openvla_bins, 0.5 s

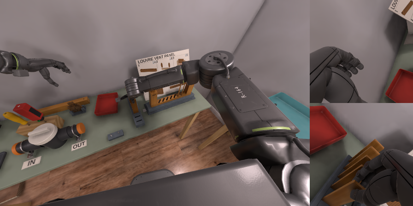R -130 -13 609, 1 64 77, -38 -71 59, 5, tips 13 30 105, 20 48 105, 5 47 105, -8 34 56, -18 33 50. L -410 -113 456, 5 47 88, -26 86 -45, 66, tips 12 0 104, 18 -78 106, 3 -79 105, -11 -79 102, -23 -80 90. Base. Head -10 52. Camera 1431, 0 -61 -79

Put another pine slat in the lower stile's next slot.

128 118 114 128 128 128 0 130 141 123 127 122 126 127 122 125 128 128 127 128 128 127 128 128 128 128 128 128 208 128 128 128 128 128 128 128 128 128 128 128 128 128 128 128 128 128 128 128 128
